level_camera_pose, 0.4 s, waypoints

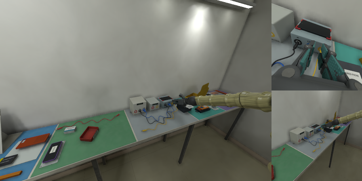R 441 529 883, -32 51 80, 93 -1 38, 20. Camera 639, 0 40 92, 100 0 0
R610632471468551580593499538020

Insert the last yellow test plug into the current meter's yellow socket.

R584632448444562555569498572027
